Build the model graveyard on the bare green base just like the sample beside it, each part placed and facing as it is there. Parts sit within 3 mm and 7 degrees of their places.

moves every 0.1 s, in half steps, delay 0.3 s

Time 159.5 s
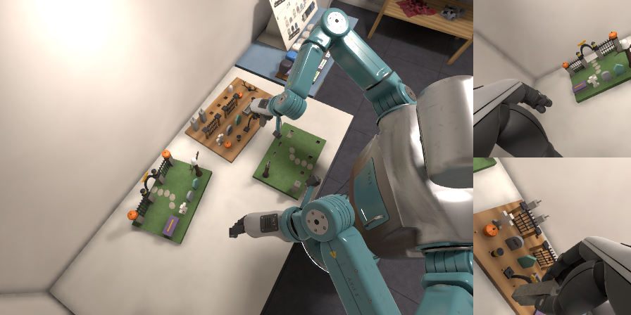C562 R529688386518594529416499554017t515530624i522562626m505563625e570625425 L511654282500600500600500499096t515512623i521394624m504394625e566619216

R575520421e472456418
R575526421500498498500e468466407
R574532423
R567538429
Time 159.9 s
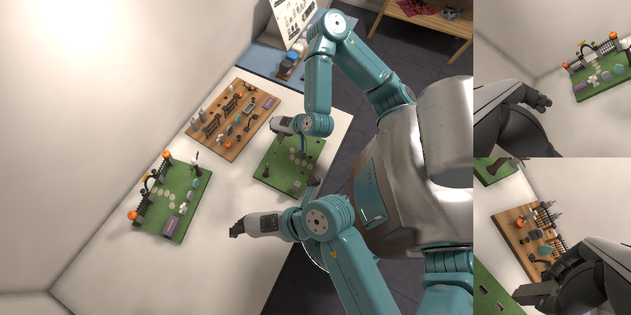C562 R544691369517594529415499553017t514530625i521562626m504563625e564617411 L511653282500600500600500499096t515512623i521394624m504394625e566619216

R560542436
R550550448500498498500
R537556462t503513496
R522554477
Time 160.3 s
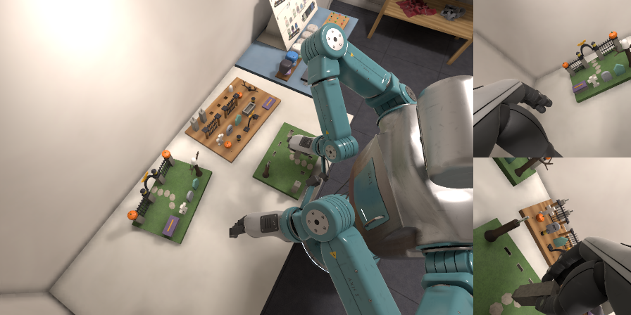C562 R558699355517594530414499552017t513530625i521562626m504563625e556617390 L511654282500600500600500499096t515512623i521394624m504394625e566619216

R510542488
R505524495
hold
hold
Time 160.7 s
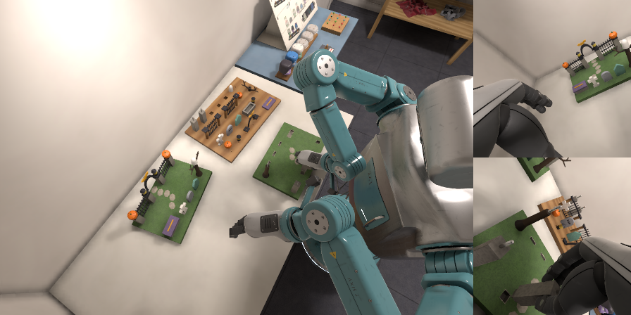C562 R562709351517594530414500551017t514530624i521562626m504563625e551624379 L511654282500600500600500499096t515512623i521394624m504394625e566619216

hold
R498500500498502500500
R498502498498506502500
R500506498501506504500
R500510498500504502500
